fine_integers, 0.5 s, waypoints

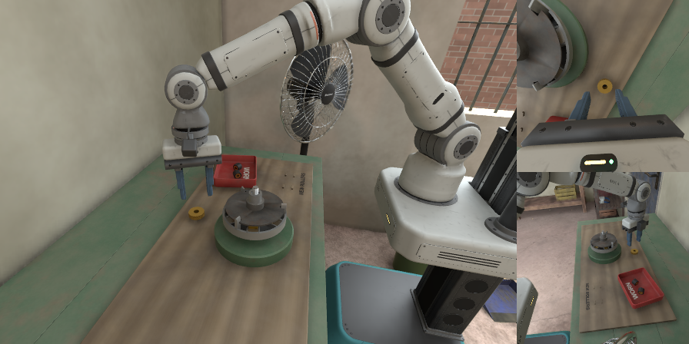R 642 295 86, 0 0 -100, 87 49 0, 46. Camera 416 734 413, 17 -85 -50, -98 -22 3
64182,29463,8642,-15834,-27119,-34,4612

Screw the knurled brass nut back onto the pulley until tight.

64782,29436,2569,-13806,-28282,-157,4612
